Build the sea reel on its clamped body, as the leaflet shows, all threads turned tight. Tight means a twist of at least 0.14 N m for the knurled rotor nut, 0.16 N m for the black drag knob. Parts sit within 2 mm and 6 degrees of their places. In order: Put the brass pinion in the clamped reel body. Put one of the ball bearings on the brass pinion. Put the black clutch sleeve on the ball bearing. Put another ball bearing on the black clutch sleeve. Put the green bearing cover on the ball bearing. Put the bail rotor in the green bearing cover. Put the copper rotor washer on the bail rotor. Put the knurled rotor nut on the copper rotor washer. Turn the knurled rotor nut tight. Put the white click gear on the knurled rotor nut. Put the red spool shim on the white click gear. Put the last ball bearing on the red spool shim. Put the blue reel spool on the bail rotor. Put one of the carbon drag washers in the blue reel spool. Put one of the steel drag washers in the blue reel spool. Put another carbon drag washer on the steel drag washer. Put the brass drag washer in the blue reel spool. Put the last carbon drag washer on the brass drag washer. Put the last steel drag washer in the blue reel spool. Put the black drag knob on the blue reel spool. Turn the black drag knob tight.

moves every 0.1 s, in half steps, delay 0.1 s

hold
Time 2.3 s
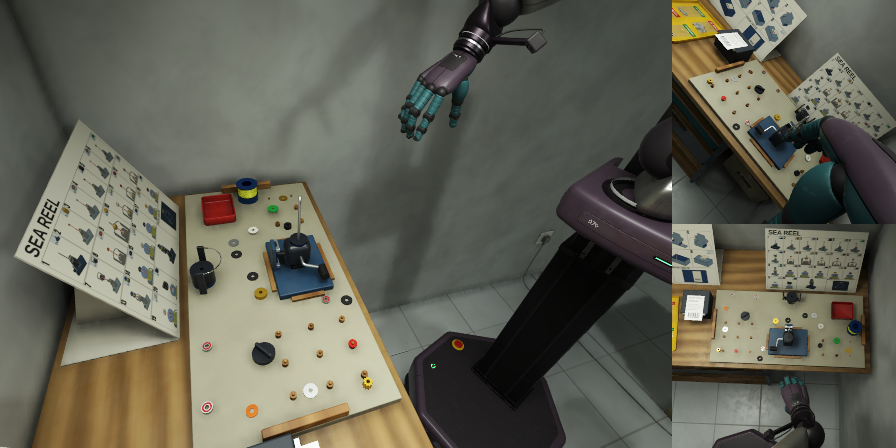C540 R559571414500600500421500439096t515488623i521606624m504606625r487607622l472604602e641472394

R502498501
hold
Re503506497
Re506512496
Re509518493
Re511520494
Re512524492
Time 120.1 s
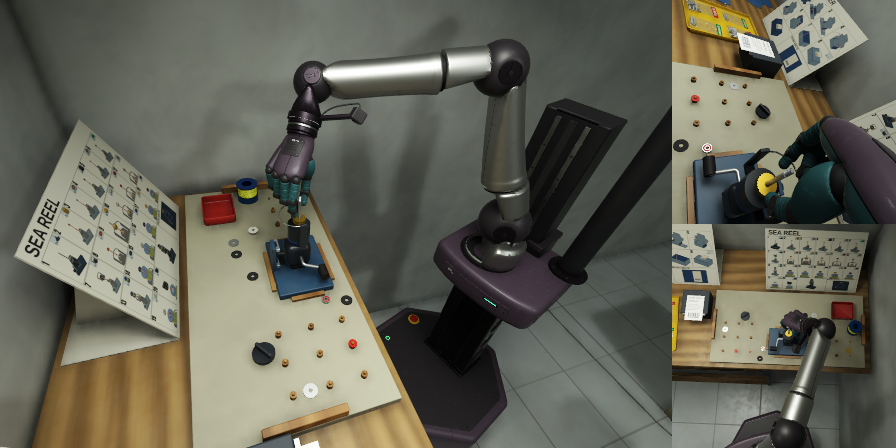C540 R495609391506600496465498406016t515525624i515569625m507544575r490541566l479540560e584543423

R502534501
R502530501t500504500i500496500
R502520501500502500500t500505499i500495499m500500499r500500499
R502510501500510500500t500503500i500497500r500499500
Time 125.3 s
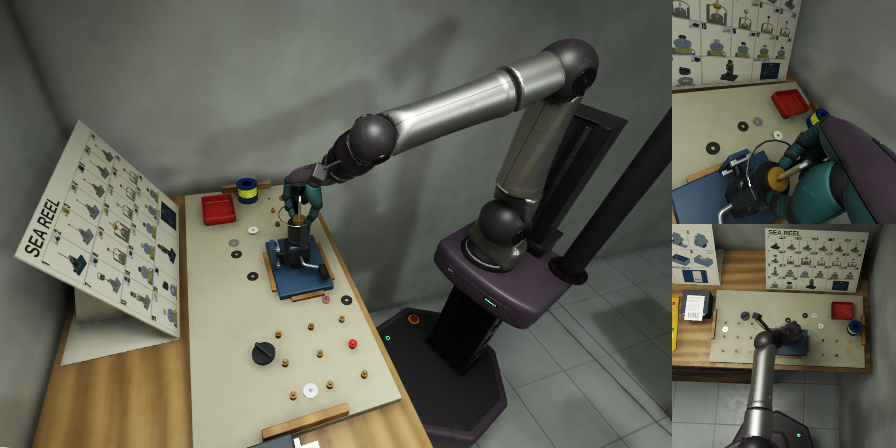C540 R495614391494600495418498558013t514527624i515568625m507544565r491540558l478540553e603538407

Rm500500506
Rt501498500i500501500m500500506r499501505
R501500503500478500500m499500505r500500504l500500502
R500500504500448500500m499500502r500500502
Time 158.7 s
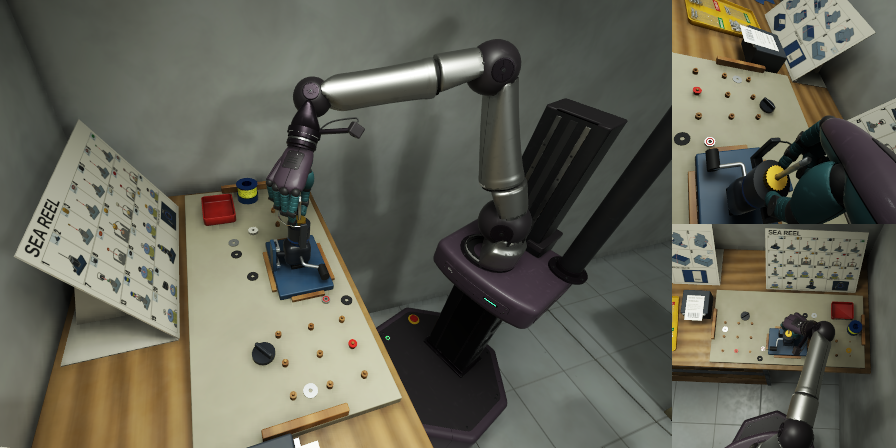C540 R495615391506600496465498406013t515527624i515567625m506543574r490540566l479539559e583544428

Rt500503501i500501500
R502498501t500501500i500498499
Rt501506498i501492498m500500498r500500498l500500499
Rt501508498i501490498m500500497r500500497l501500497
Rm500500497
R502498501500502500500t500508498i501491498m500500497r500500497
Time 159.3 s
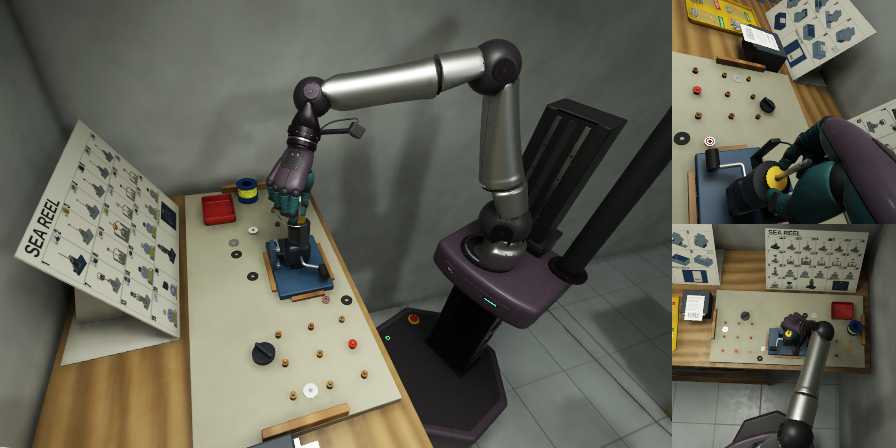C540 R494615391506600496465498406011t515529624i515565625m506543571r490540564l479539557e583544428

R504498501500506500500t500509498i501490498m500500497r500500497l501500497
R504498501500510500500m500500497
R504498501500512500500t501509498m500500497r500500497
R504498501500514500500m500500497r500501497l500500498
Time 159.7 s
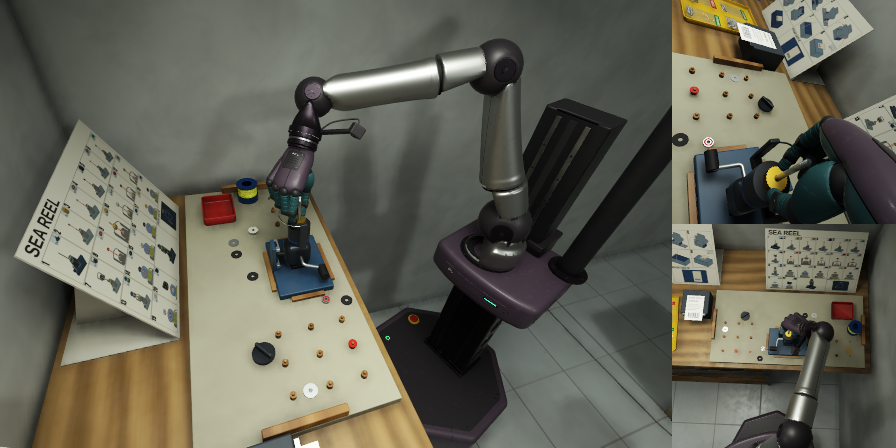C540 R495615391505600496462498408010t515529624i515565625m506544568r490540561l479539554e584544427

R504498501500514500500m500500497l500500498
R504498501500518500500t502508498m500500497r500501497l500501498
R502498501500524500500r500501498
R502498501500532500500m500501498l500501499
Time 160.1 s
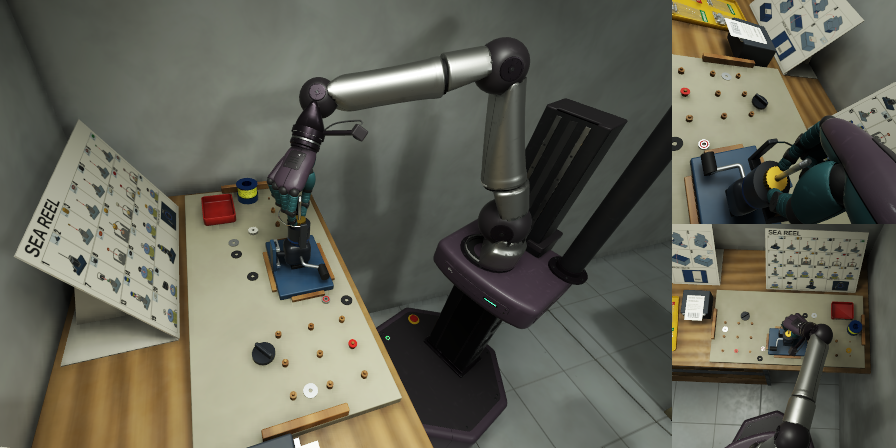C540 R495615391505600495453498412010t514529624i515565625m506544564r490541557l479540552e587543426

R504498501500536500500
R504498501500534500500m500501499r500501499l500501499
R504498501499526502500
R504498501499520502500t503509498r499501499l500501499
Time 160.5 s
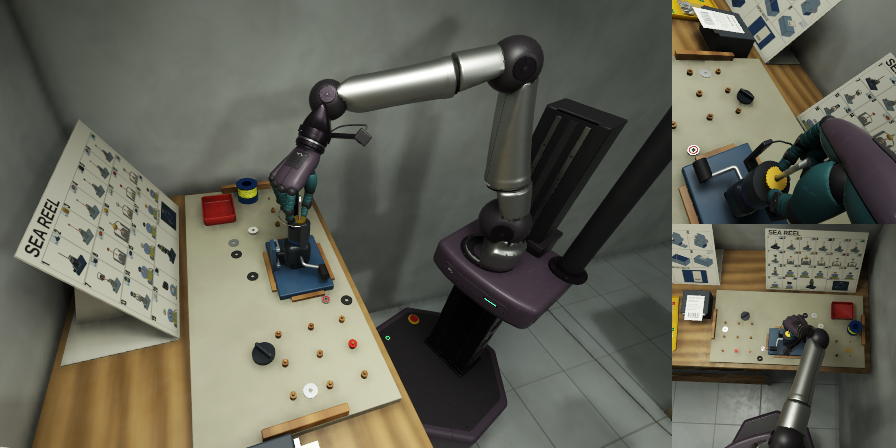C540 R495615391505600494439498421010t513529624i515565625m506545563r490542556l478541551e591541423

R502498501499516502500t504512497i502488496r499502499
R502498501500514500500t505514496i502486495
R502498501500514500500t505516496i502484495r500501500
R504498501500518500500t505518494i502483494
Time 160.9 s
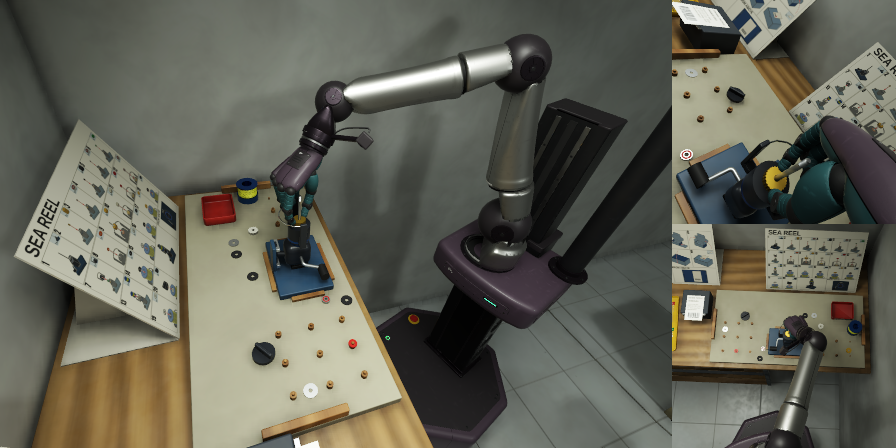C540 R495615391504600494433498426010t513530624i515564625m506545563r490543556l478541551e593540422

R504498501500526500500t506520493i503481493
R504498500500532500500
R504498500500536500500
R504498500500534500500t507519494
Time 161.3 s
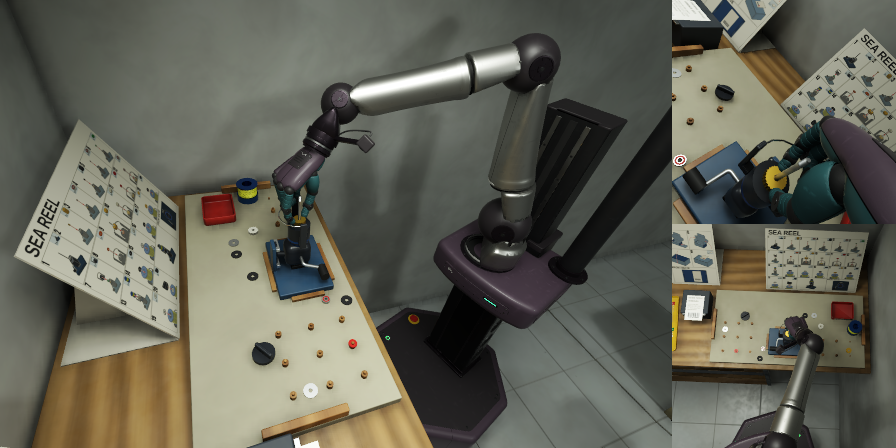C540 R495615391503600493422498437009t512530623i515563625m506545563r490543556l478542551e597539420

R504498500500528500500
R504498500500522500500
R502498501500496500500
Rt510519494
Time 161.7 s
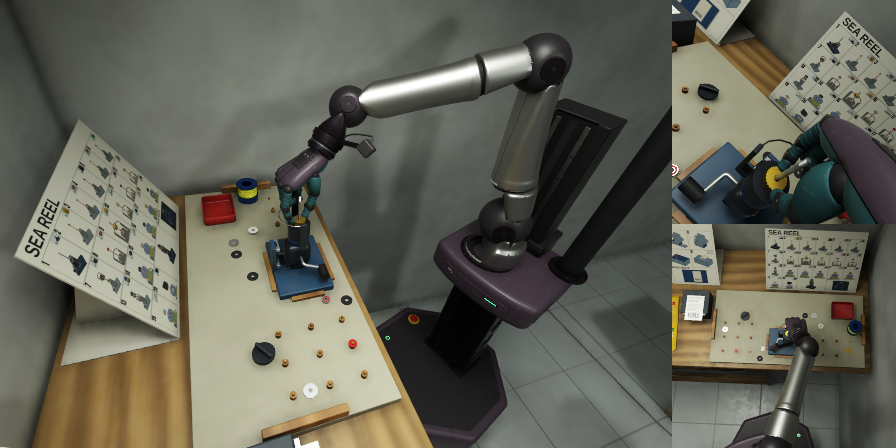C540 R495615391502600493415498447009t511530623i515564625m506545563r490543556l478542551e599538418

R502498501500488500500
hold
hold
R505498498500512500500
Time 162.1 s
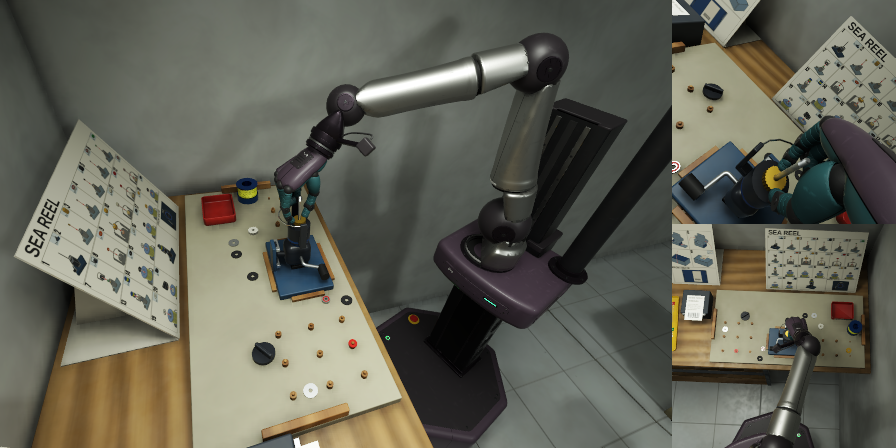C540 R495615392503600493419498442009t513530624i516563625m506545563r490543556l478542551e598539419

R505498498500524500500
R506498496499534502500
R505498498499538502500
R505498498499540502500
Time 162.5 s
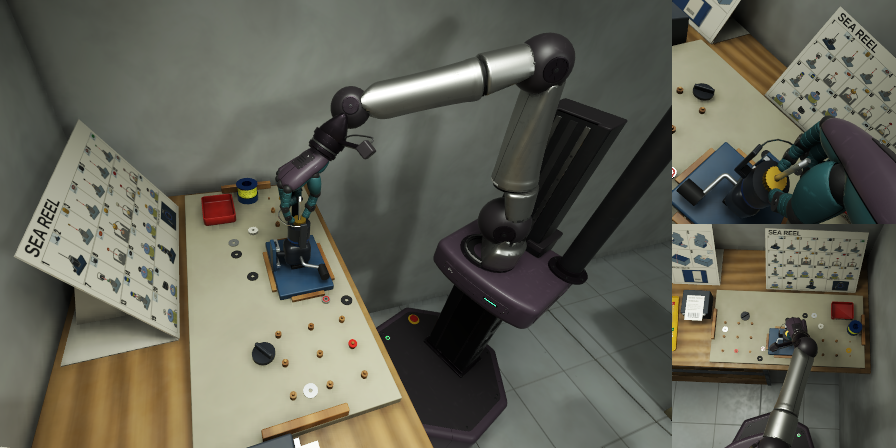C540 R495615391501600493411498454009t513530624i516563625m506545563r490543556l478542551e601538417

R504498500500538500500
R504498500500528500500
R504498501500518500500t509520494i502482494
hold
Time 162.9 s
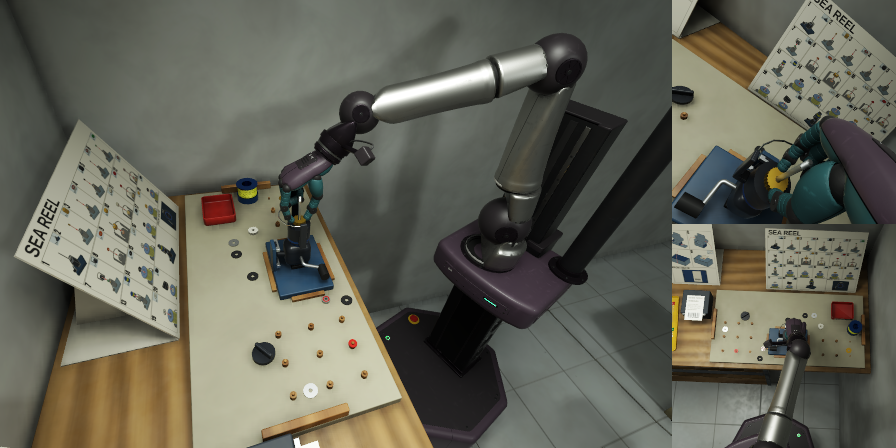C540 R495615391500600492405498468009t513530624i515564625m506545563r490543556l478542551e604537415

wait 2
R502498501
hold
Rt507515496i502486496
Rt503505499i501495499
Rt500499500i500501500
Rt500497500i500503500
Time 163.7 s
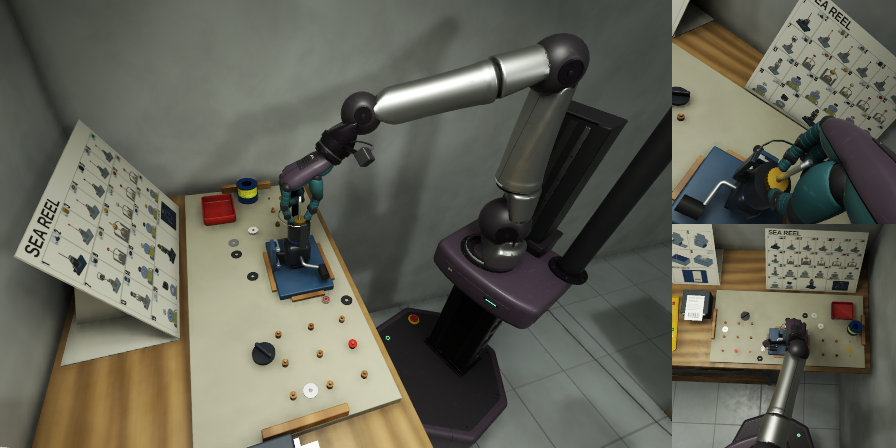C540 R495615391500600493405498470010t513530624i515565625m506545563r490543556l478542551e604537415

Rt501496500i500504500
hold
Ri500501500m500500502r500499501l500499501
Rt501499500m500499506r500500503
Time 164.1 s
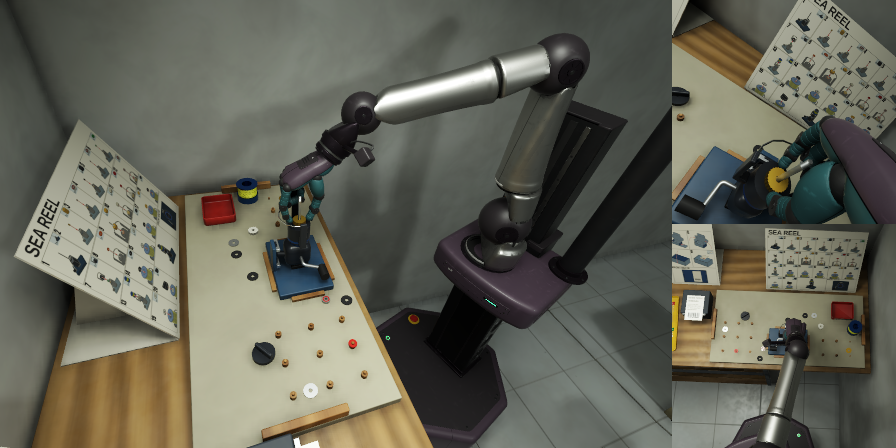C540 R495615391500600493405498470016t514526624i515569625m506545563r490543556l478541551e604537415

Rt501499500r500499505l500499504
Ri500501500m500500506r500499503l501499504
Rm500500502r500498506l501499506
Rm500500502
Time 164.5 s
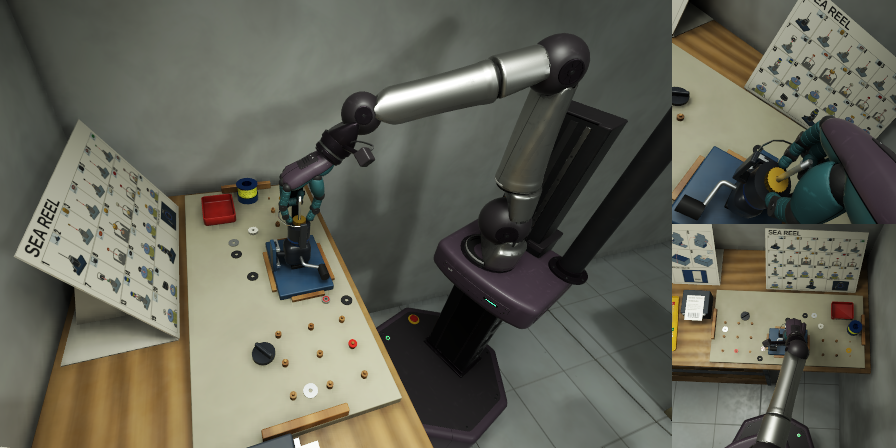C540 R495615391500600493405498470017t515525624i515569625m506544570r490541561l478540555e604537415

Rm500500502r500499504l500499504
Rr500500502l500500502
Rm500500502
R501496503m500500502r500500501
R501480503m500500502
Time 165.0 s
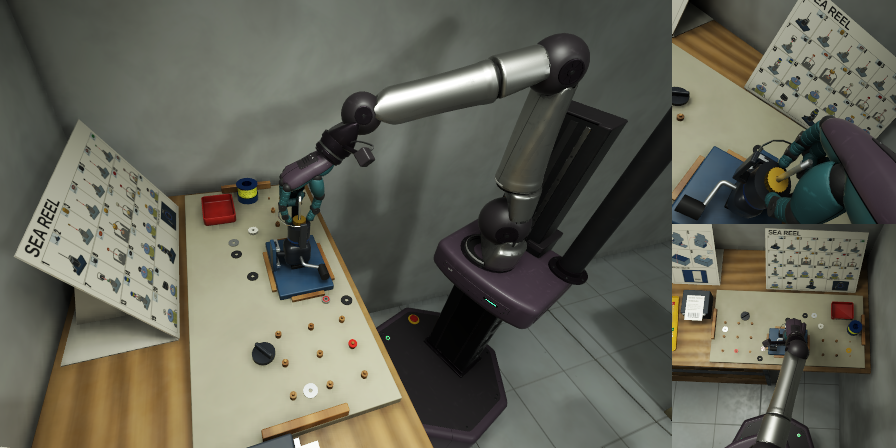C540 R495615391500600493405498470017t515525624i515570625m506544572r490541565l478539559e604537415

R501462503m500500502
R502446501
R502444501
R502456501
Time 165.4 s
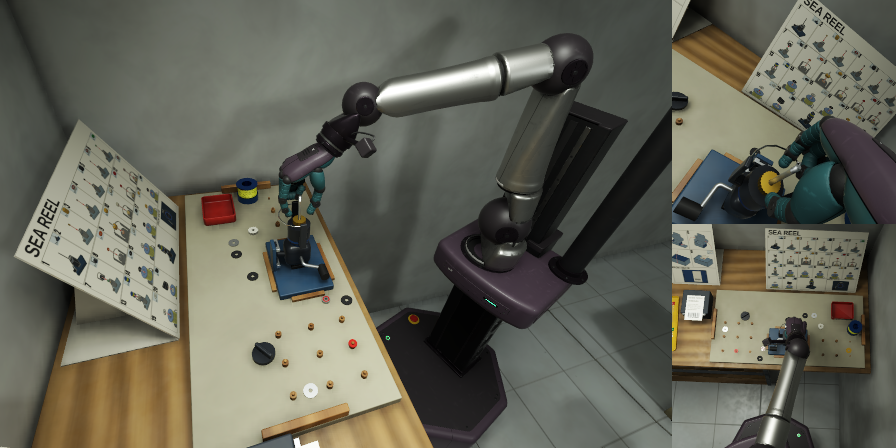C540 R495608391500600493405498470017t515525624i515570625m506543574r490540566l478539559e606537414

hold
hold
hold
hold
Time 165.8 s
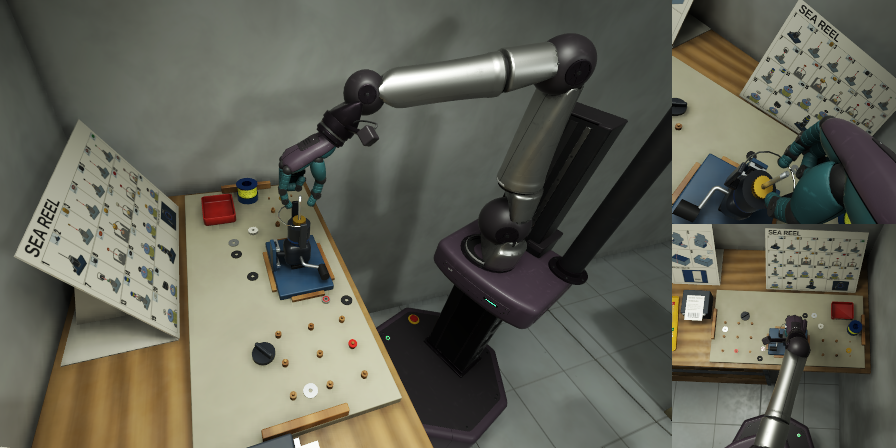C540 R495605391500600493405498470017t515525624i515570625m506543574r490540566l478539559e607537414

hold
Rt500498500i499501500
Rt500491502i499510502
Rt500478502i499519502
Rt501473501i500530499
Rt501472497i501523497
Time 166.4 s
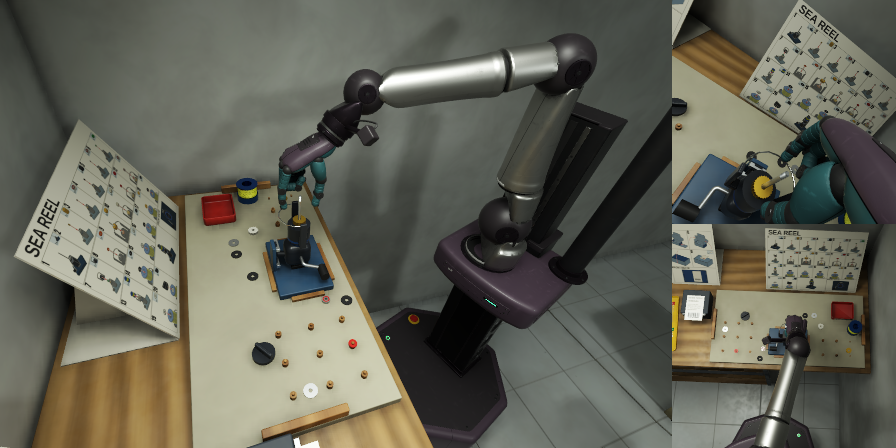C540 R495605391500600493405498470046t515505626i514589627m506544574r490540566l478539559e607537414

Ri501516496
hold
hold
hold
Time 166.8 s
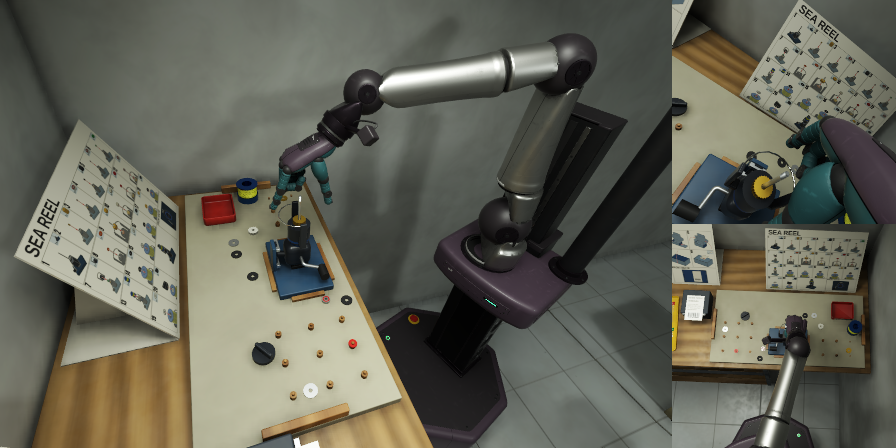C540 R495605391500600493405498470069t515488623i515601625m506544574r490540566l478539559e607537414

hold
R496488505500496500500t500515501i500491500
R492480510500492500500t500517500i500489500
R479484520500482500500t500515498
R469496529498474499500t500510492i500490489
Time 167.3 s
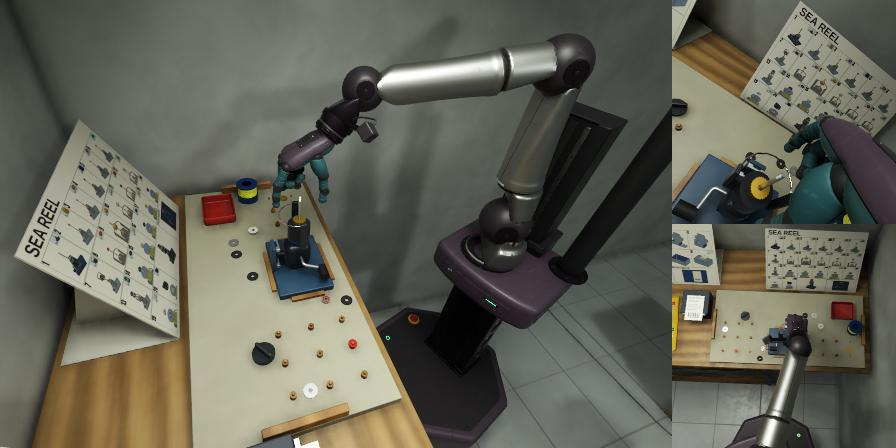C540 R494603392500600493406498467048t516504623i515590625m506544574r490540566l478539559e606537414

R462516537498468499500t500512484i500488482
R455528543498464499500i501490484
R454538542498462499500t500511490i501491492
R453544544499460497500t499501498i500500501
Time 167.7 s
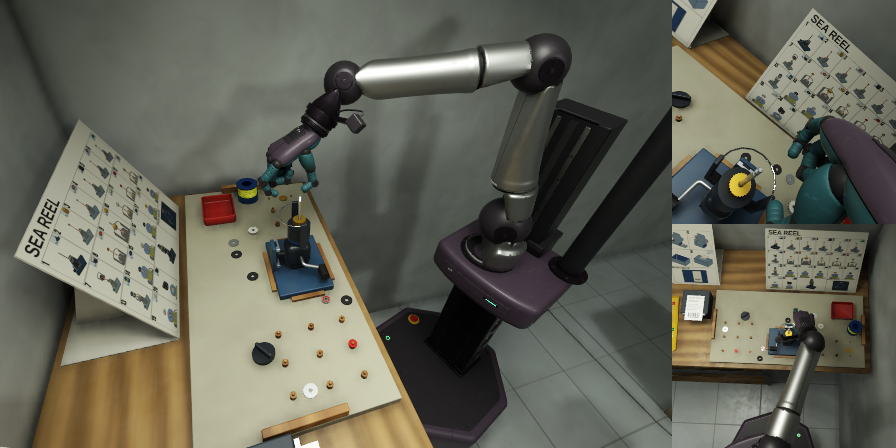C540 R488607398503600492413498450029t516517608i516577608m506544574r490540566l478539559e595539419

R453550544499460497500t500506498i501494498m500500498r500500498l501500499
R453554544499460497500t501504499i501496499m499500500r500499500l501500500
R454556542498460499500i500499498
R454558542498460499500i500498500m500500501r500500501l500500501
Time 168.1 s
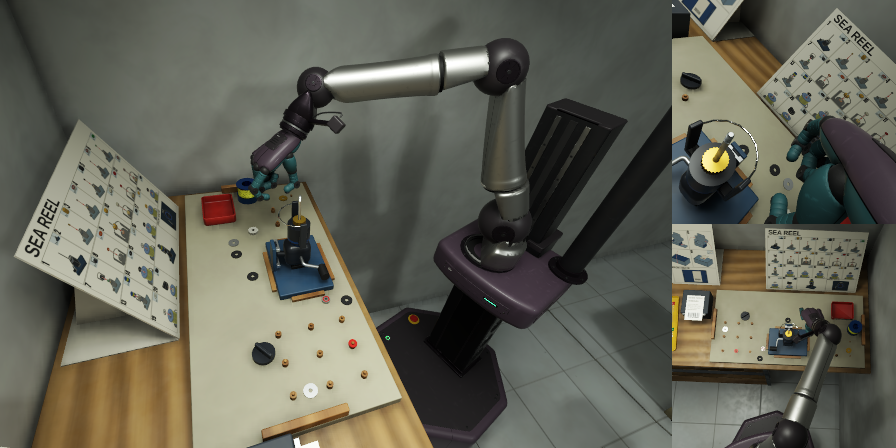C540 R481613403506600493424499435021t516522606i517572607m506543574r490540565l479539559e585543425

R455560543498462499500t500499499i500497499
R455562543499462497500t500504499i501492498m501500497r500501498l500500498
R455566543499462497500t500501500i500499500m501500500r500501500l500499500
R455570543499460497500t500505499i500497499m500500498r500500498l500500499
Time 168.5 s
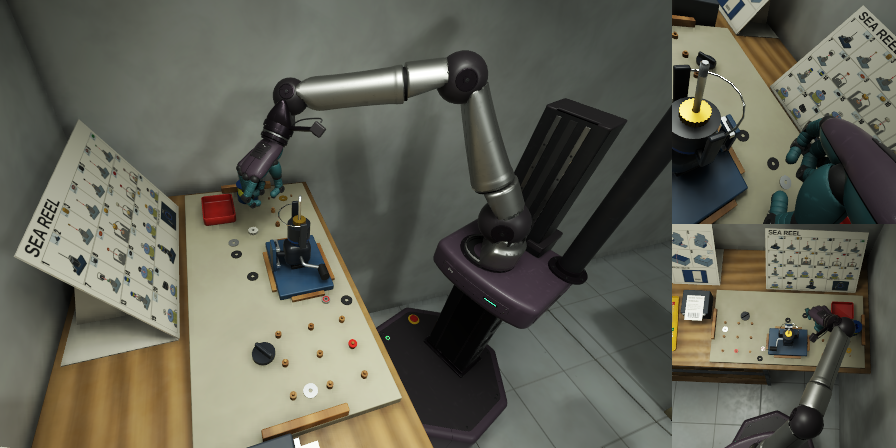C540 R473624411508599493441500419016t517524606i517567606m507544572r490541565l479539558e568554434

R455576543499460497500t500499501i499504502m500500502r500500501l500500501
R457582539499464497500
R466580532501470498500
R477574521500480500500i500501500
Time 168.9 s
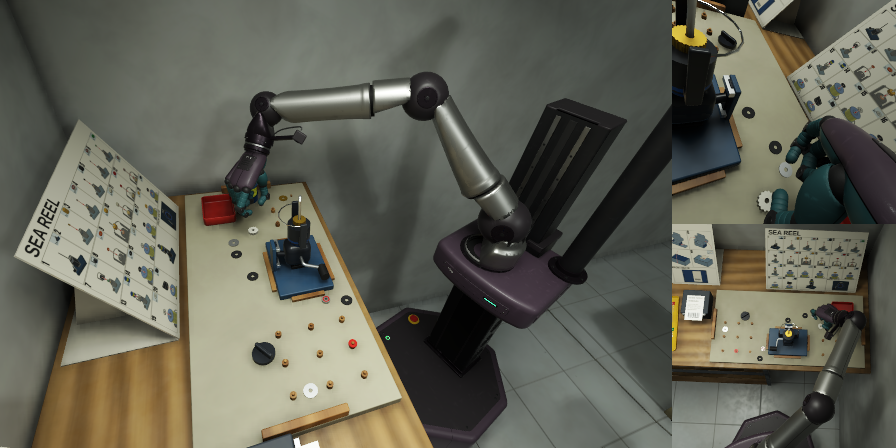C540 R467635416511599495457500410018t517524606i517570608m507543574r490541566l478539559e557564438

R489560513500488500500
R498548506
R501540503
R502538501
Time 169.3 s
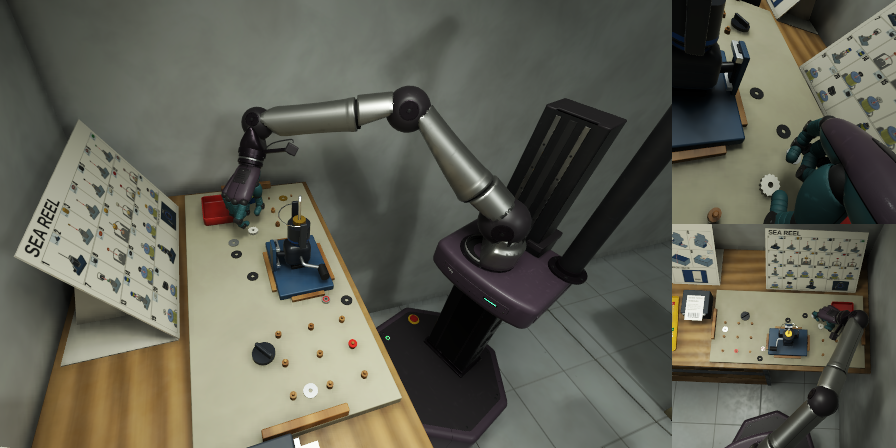C540 R464645418512599495463500407019t517524607i517571608m507544574r490541566l478539559e550574441

R502534501
R502528501
hold
hold
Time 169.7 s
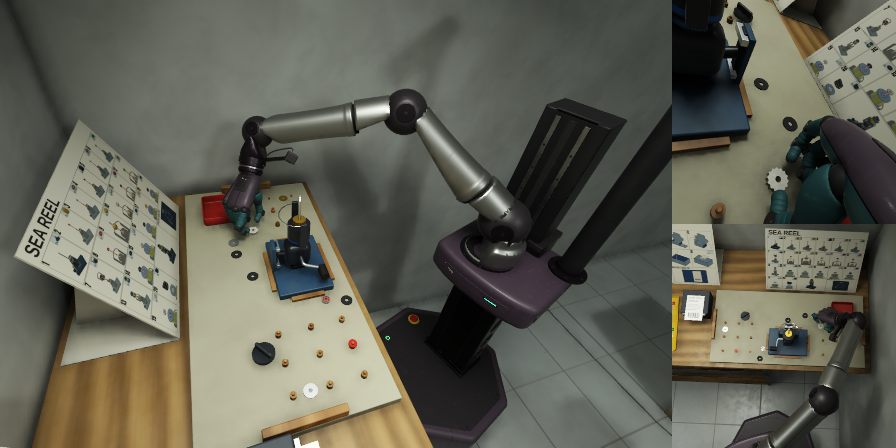C540 R464650418512599495463500407019t517524607i517571608m507544574r490541566l478539559e549575441

hold
hold
R503506497
R503514497
R503518497
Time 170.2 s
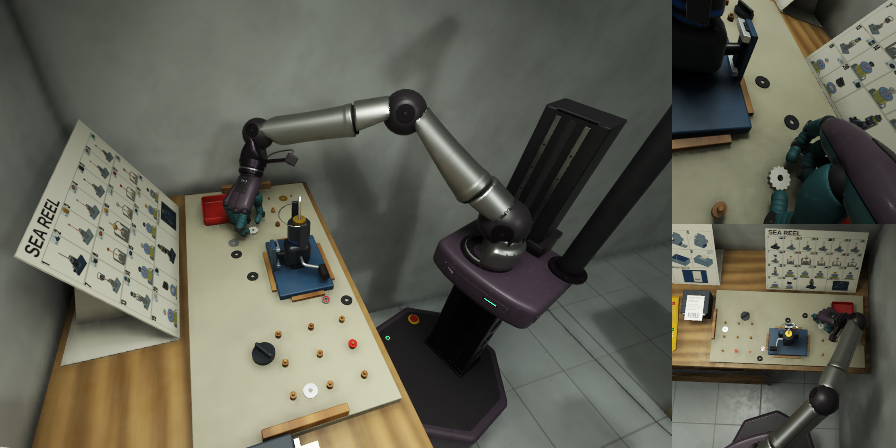C540 R464651418512599495463500407019t517524607i517571608m507544574r490541566l478539559e549575441

R501516498t501505500i501495500
R503512499
R503508499i501495500
Ri500495500
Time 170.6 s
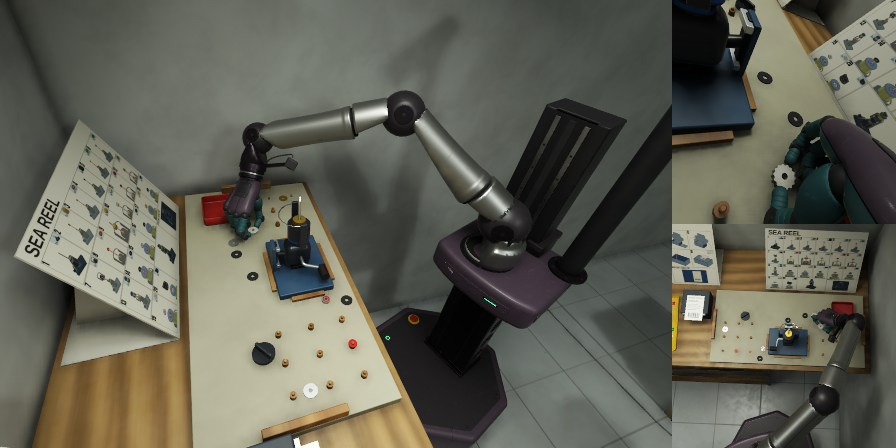C540 R464653418512599495463500407012t517528606i518566608m507544574r490541566l478539559e549576442

Rt500501500i500495500
Ri500497500
Rt499500499i500499499m500500499
Rt500502498i501498498m500500497r500500497l501500497
Rt500502499
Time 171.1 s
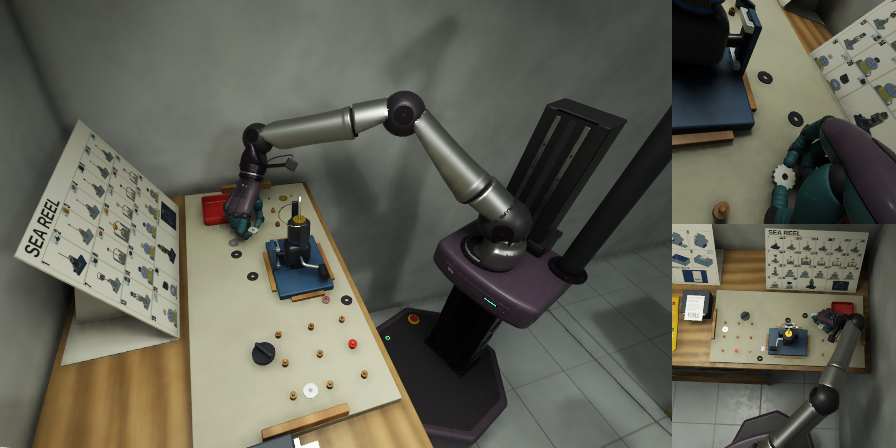C540 R464654418512599495463500407011t517528606i518563608m507544574r490541566l479539559e549576442

Rt500504499i500496499m500500497r500500497
Rt500503500m500500497r500500497l500500498
R503498499
R503494499i501495499m500500497r500500497l500501498
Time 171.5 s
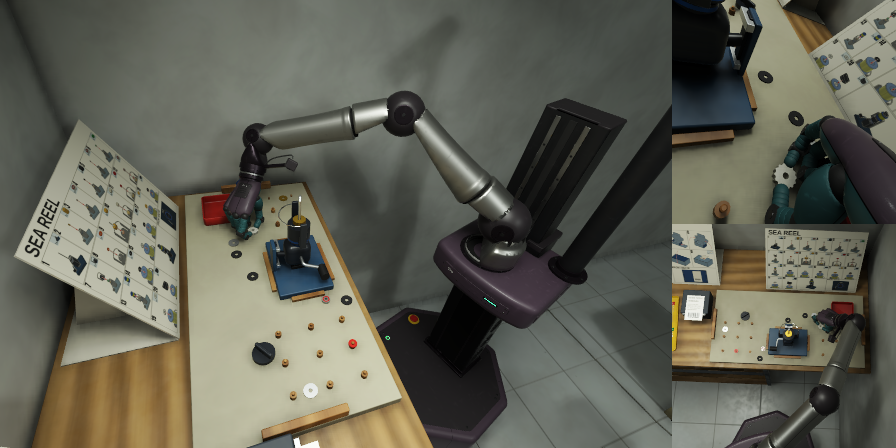C540 R464654418512599495463500407009t517529606i518564608m507544570r490540562l479539556e549576442

R503488499
R503470499m500500497r500501497l501501498
R505448498
R513418490501506503500
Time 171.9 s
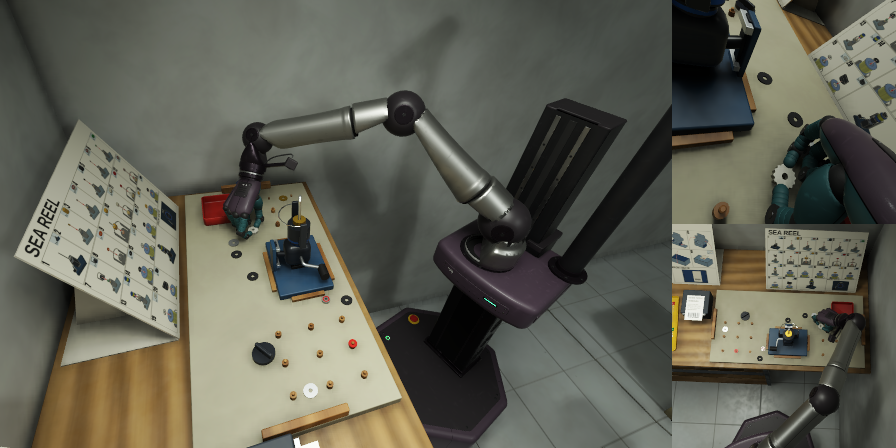C540 R464652418512599495463500407009t517529607i518563608m507544567r490541559l479540554e549575441

R522394483501512503500m500501498r499501499l500501499
R535380471500520500500
R547376462500526500500
R557380453500532500500
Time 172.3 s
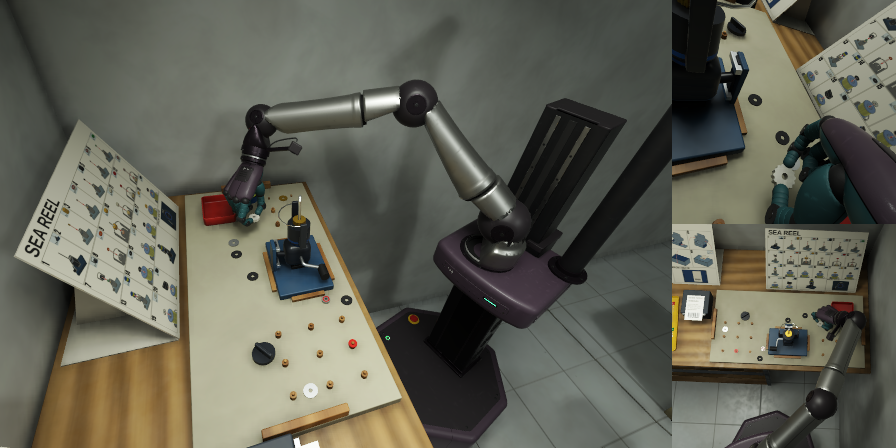C540 R466639416511599495459500409010t518529607i518563608m507544565r490542558l479541552e555568439

R563384447500538500500
R567390442500540500500
R571394439498542499500
R574398436498544499500
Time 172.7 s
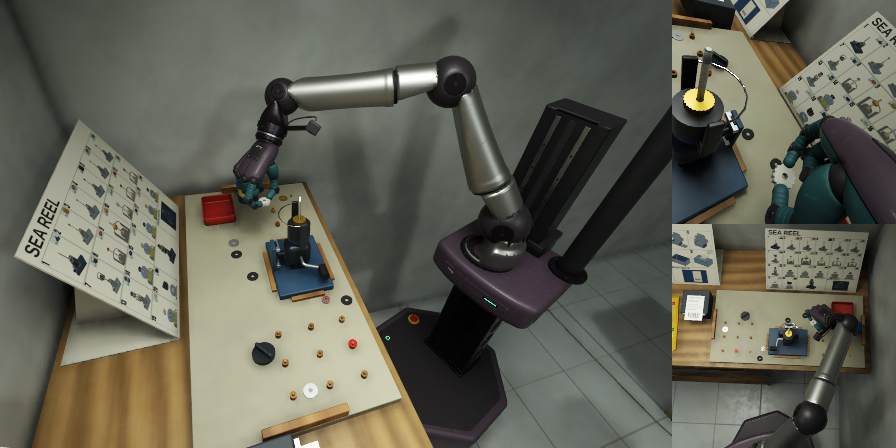C540 R476619407509599493440500420010t518529607i518563608m507545564r490542558l479541552e574550431

R577402435500546500500
R579410434500546500500
R577424435500546500500
R563454447500538500500
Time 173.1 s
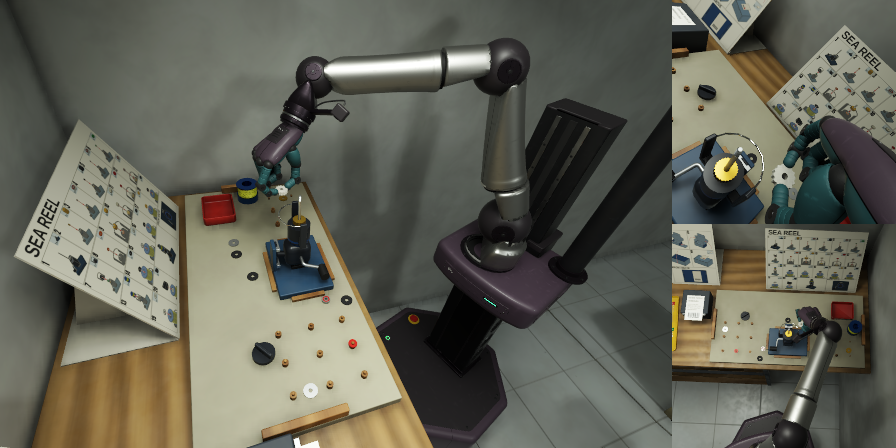C540 R488604397508599491423500436010t518529607i518563608m507545564r490542558l479541552e592540421

R548484461500528500500
R530502477500518500500
R515506489
hold
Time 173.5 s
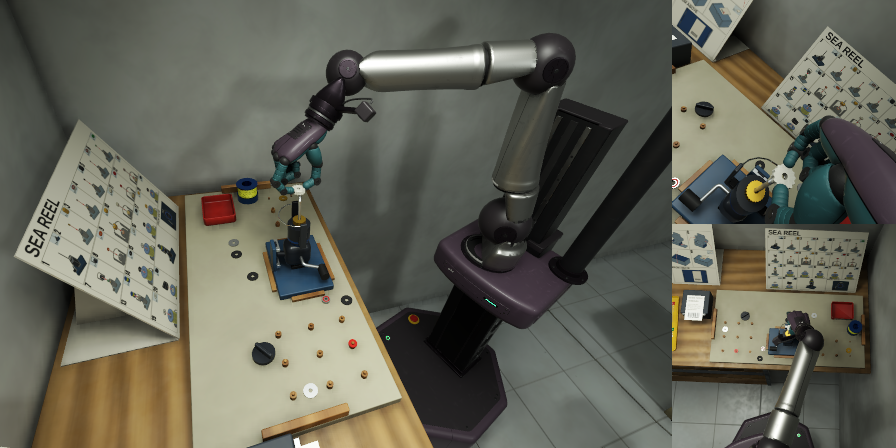C540 R494601391506599490414500448010t518529607i518563608m507545564r490542558l479541552e600538417

hold
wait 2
R502500501
R502502501
R501504503
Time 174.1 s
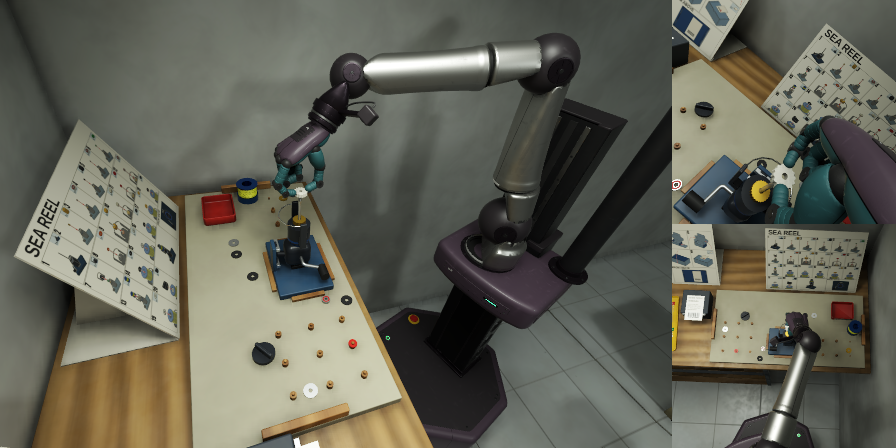C540 R495601391506599490413500450010t518529607i518563608m507545564r490542558l479541552e601538416

R501506503
R501508503
R502508501
R502506501
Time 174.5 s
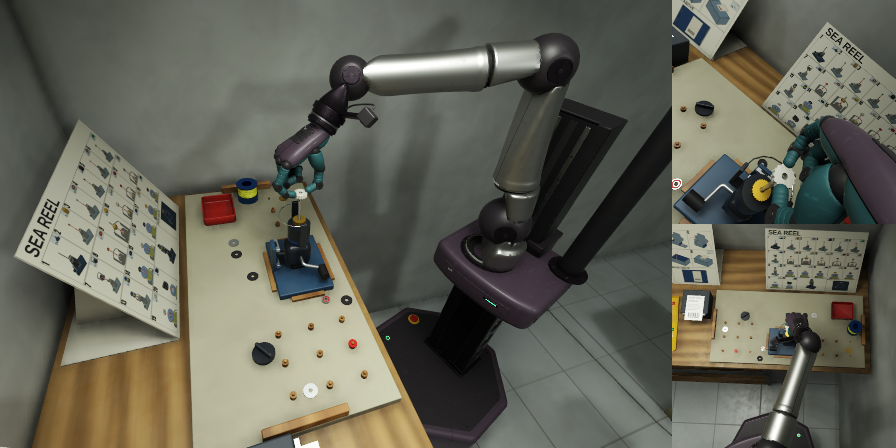C540 R495602391506599490413500450010t518529607i518563608m507545564r490542558l479541552e601538417

hold
hold
hold
R502512501
R502526501
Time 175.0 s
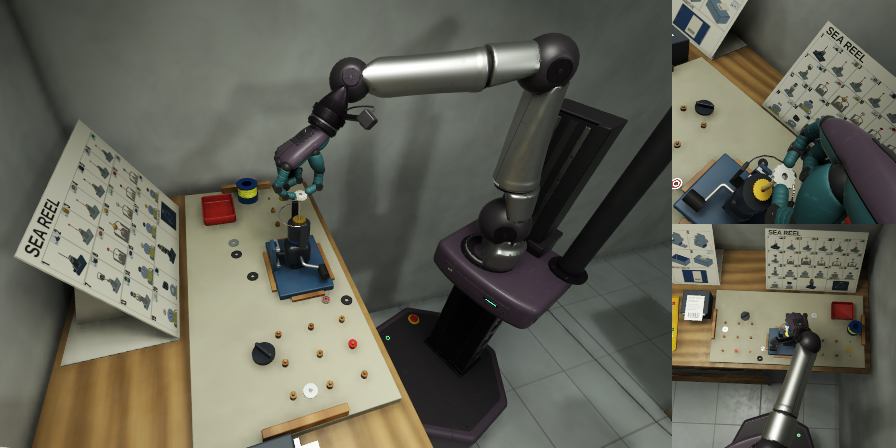C540 R495603391506599490413500450010t518529607i518563608m507545564r490542558l479541552e601538417

R502544501
R502554501
R502554501
R502546501t500502499i500496498
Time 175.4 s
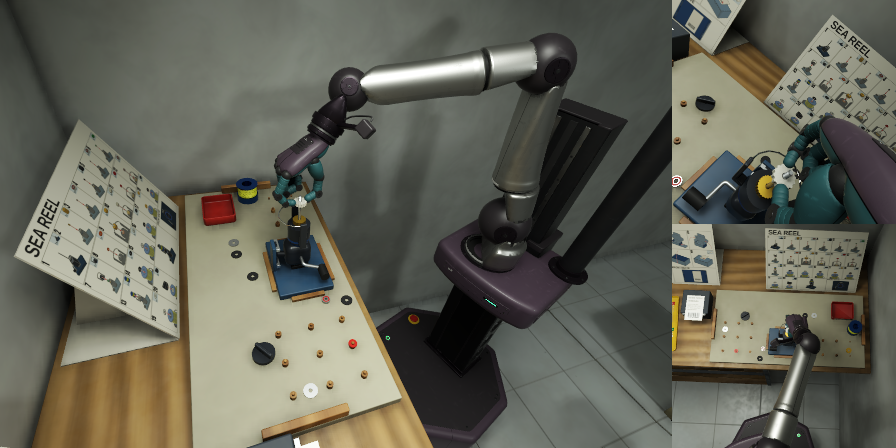C540 R495609391506599490413500450010t518529607i518563608m507545564r490542558l479541552e600538417

Rt500501500i500499500
R502516501t500499500i500501500
Rt500496501i500503500
Rt500494501i500505500
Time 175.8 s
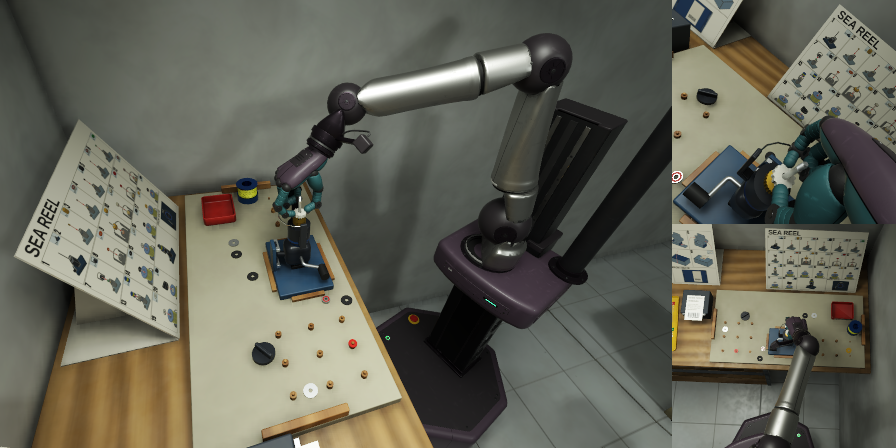C540 R495614391506599490413500450011t517529607i518564609m507545564r490542558l479541552e599538417

Rt499494500i499506499m500499504r500500502l500498502
Rt499498499i499504499m500499507l501498503
Rm500499507r500499506l501498503
Rm499500505l501498503
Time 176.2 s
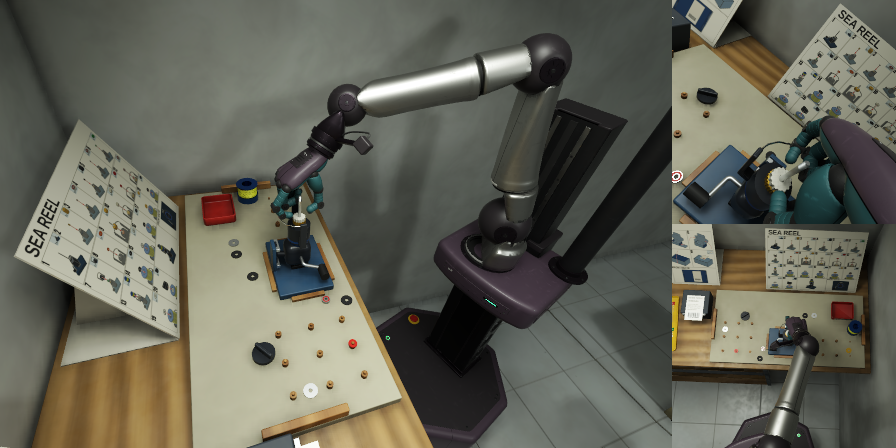C540 R495614391506599490413500450019t517523607i517570608m507543569r490542560l479539555e599538417

Ri500499500m499500503r500499505l500500502
Rm500500502l500500502
Rr500500502
R502498501m500500501l500500502
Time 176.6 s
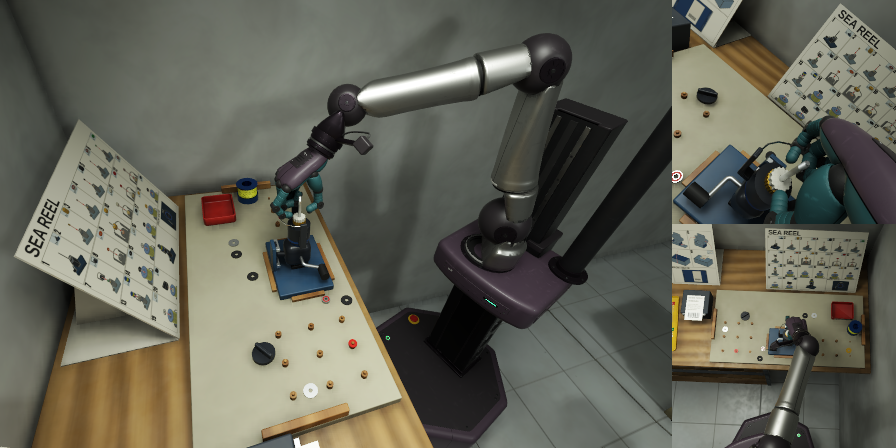C540 R495614391506599490413500450018t517524607i517569608m506543574r490541566l478539558e599538417

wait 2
R502476501
R503454499t501504500i501497500
R510428485500498500500t500503499i500498499m500500499
R522420466500494500500t501503500i500497500m500501500
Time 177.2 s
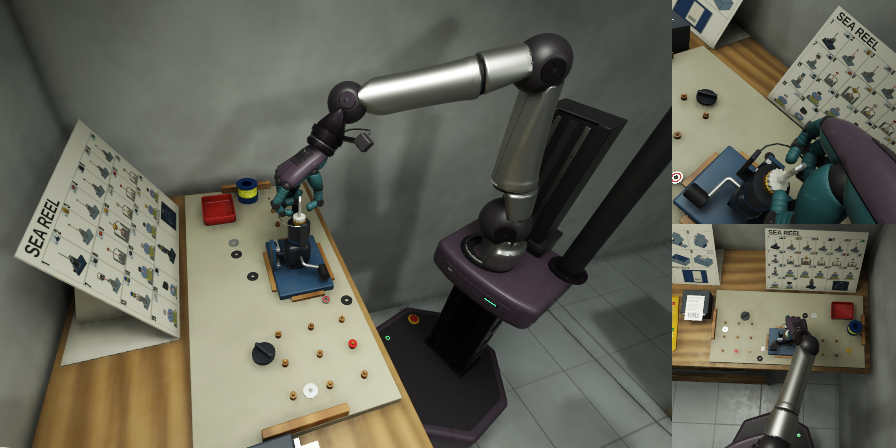C540 R495612391506599490413500450017t517524607i517569608m506543574r490541566l478539559e599538417

R539448438500490500500t500501499m500500499
R554490416500488500500t500501500m500500501
R562532402500486500500i500498499m500499500
R563560398500486500500t500499500i500499500m500500501
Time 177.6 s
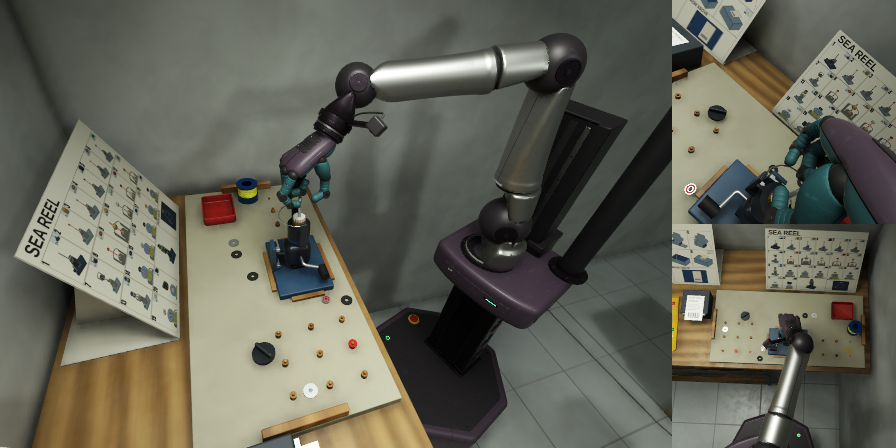C540 R500603383506599490415500447013t517527606i517566608m506543573r490541566l478539559e604537415

R561574399500486500500t501500500i500500501
R559582403498486499500i500501500
R558586405498488499500t500501500
R558590407498488499500
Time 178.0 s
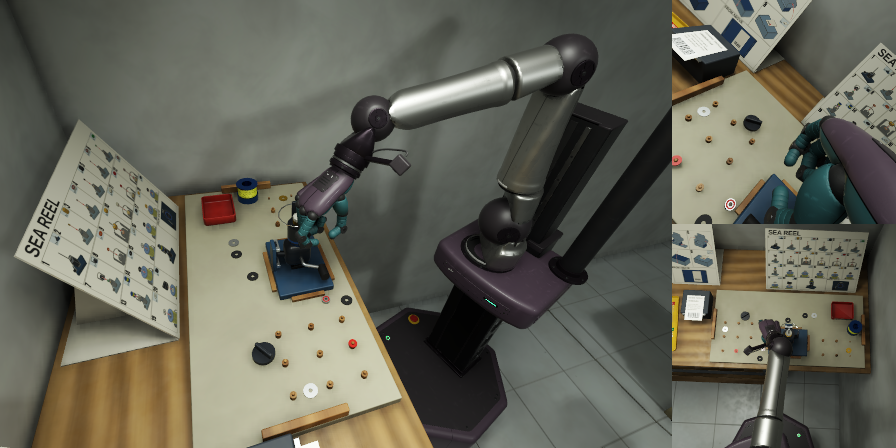C540 R510615366507599491420500440012t518528606i517566608m506543574r490541566l478539559e607537413

R557592408500488500500
R556596412500486500500
R552600415499488502500e446508501
R549602423500488500500
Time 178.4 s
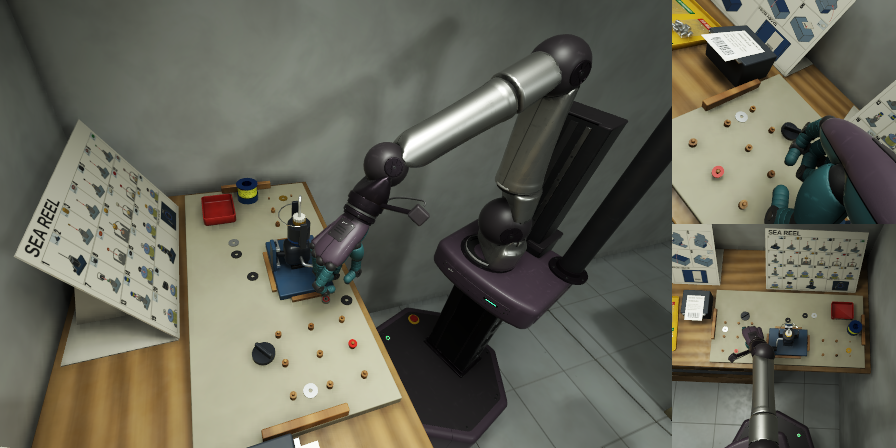C540 R518630351508599491424500434012t517528606i518567607m506543574r490541566l478539559e601538412

R538594440
R529578460
R518552477497496501500
R508528490
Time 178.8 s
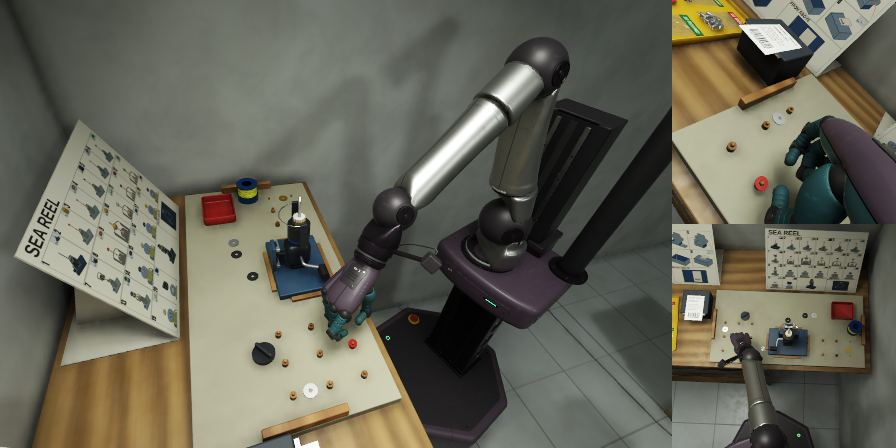C540 R524644342509599492427501431012t517528606i518567607m506543574r490541566l478539559e592540411

hold
R502502501500500500500
hold
hold
